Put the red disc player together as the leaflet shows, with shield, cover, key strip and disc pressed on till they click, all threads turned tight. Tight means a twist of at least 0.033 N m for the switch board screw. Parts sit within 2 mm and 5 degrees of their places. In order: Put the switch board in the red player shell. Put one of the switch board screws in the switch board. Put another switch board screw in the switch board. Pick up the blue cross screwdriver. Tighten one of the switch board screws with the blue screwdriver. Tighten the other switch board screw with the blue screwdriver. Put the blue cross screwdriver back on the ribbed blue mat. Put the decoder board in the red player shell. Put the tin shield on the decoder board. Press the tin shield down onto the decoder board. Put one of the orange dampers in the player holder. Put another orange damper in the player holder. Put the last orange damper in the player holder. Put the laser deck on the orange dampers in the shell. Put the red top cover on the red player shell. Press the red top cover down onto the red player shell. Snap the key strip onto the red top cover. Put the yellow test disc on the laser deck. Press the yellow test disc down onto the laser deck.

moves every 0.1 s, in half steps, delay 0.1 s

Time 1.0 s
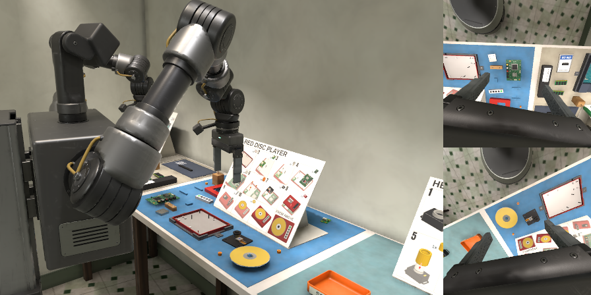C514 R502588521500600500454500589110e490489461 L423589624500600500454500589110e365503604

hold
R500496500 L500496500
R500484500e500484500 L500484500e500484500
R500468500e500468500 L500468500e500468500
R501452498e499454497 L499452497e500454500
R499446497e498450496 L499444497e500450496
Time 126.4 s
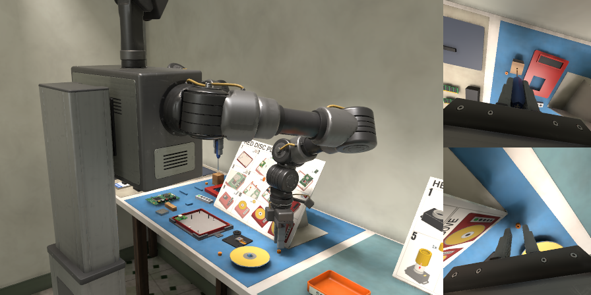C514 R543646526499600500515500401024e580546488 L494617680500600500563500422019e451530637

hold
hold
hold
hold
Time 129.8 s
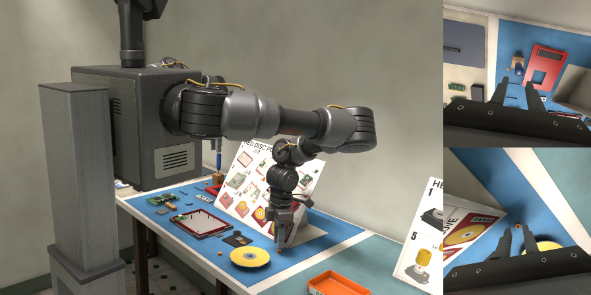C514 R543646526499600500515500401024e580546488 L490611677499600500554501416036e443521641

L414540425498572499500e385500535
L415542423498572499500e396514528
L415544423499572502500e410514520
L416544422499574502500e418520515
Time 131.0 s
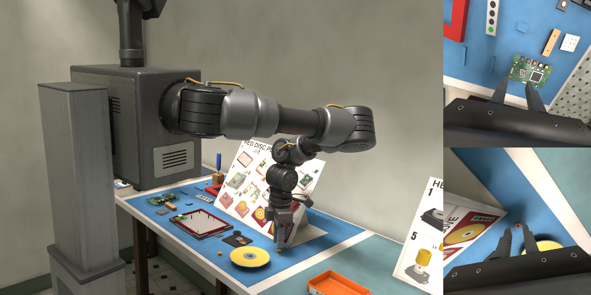C514 R543646526500600500515500401024e579546488 L442634635500600500424500434036e393532651

L497530498
L500512500
L501502498500500500500
hold
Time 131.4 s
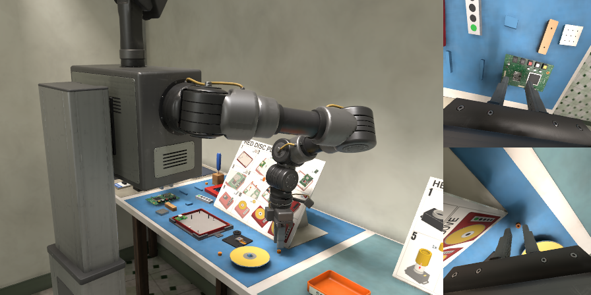C514 R543646526500600500515500401024e579546488 L441640634500600500423500436036e394535651

hold
L500516500
L499532502e497534498
L499542502
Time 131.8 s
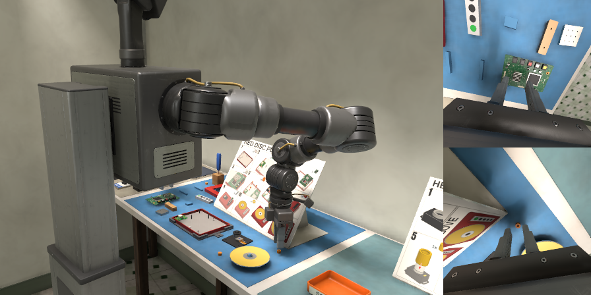C514 R543646526500600500515500401024e579546488 L441641634500600500423500436036e394537651

L499540502
L502528501
L501518498500502500500
hold
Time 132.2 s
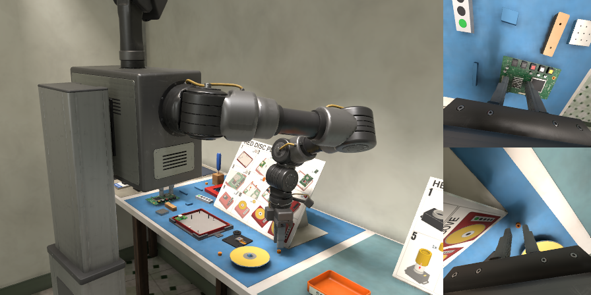C514 R543646526500600500515500401024e580547488 L441648634500600500423500436036e395542651

hold
hold
L500500500500500500464
hold
L500500500
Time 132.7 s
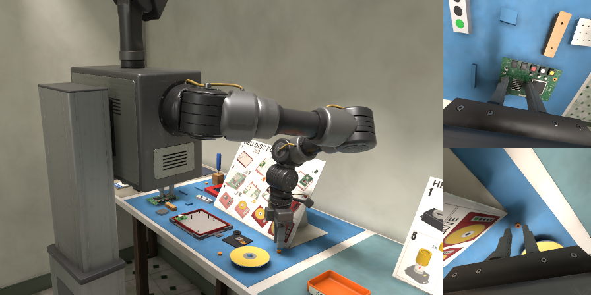C514 R543646526500600500515500401024e580547488 L441649634500600500423500436032e395542651

hold
hold
hold
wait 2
L498478499
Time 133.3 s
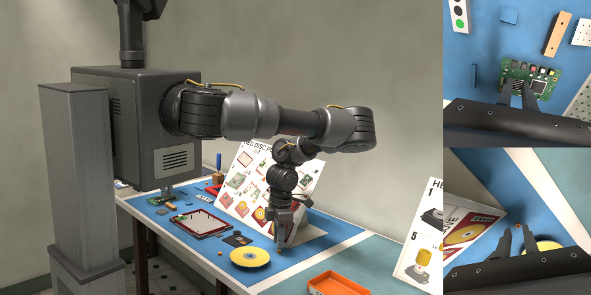C514 R543646526500600500515500401024e580547488 L441649634500600500423500436019e395542651

L503456495
L518440476
L538442450
L555452428
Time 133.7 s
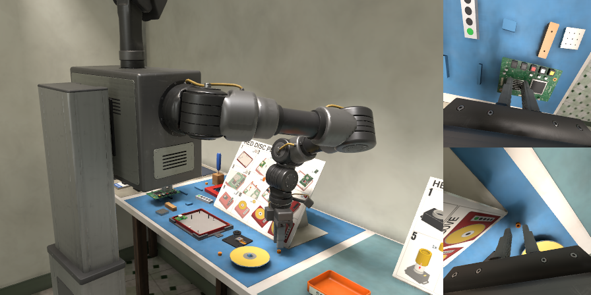C514 R542646526500600500515500401024e580547488 L444639630500600500423500436019e397538651

L569466417
L573476410e617494494
L572482408e626492485
L573484406498502499500e628494474
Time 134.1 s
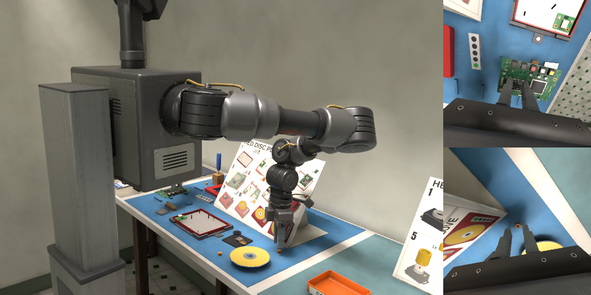C514 R543646526500600500515500401024e580547488 L457634613500600500423500436019e419536650

L573488406e629496464
L573494406e623504458
L572500408
L572504408
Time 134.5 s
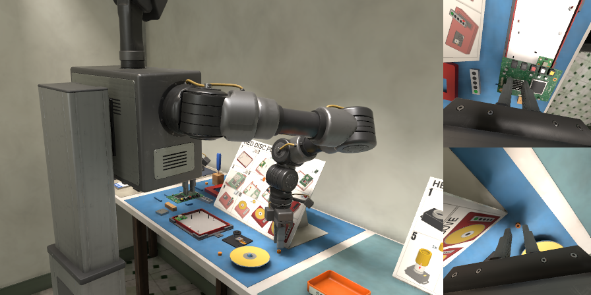C514 R543646526500600500515500401024e580547488 L471633594500600500422500437019e443537641

L572508408
L572510408500502500500
L568514410
L555530428
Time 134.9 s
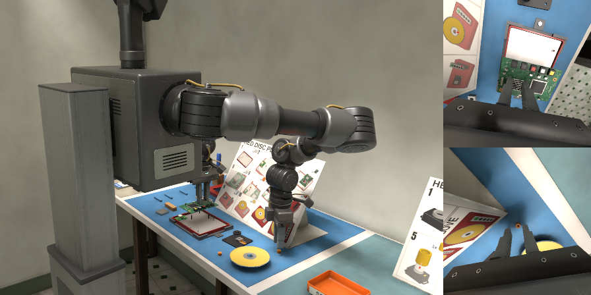C514 R543646526500600500515500401024e580547488 L485635576499600500422499438019e464540627

L537546452
L517552478
L506546494
L500530500
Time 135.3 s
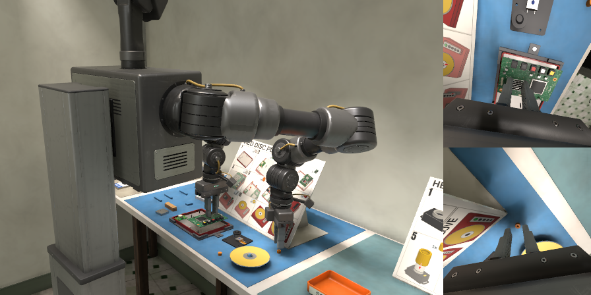C514 R543646526500600500515500401024e580547488 L490644570499600500422500438019e469548620

hold
hold
hold
hold
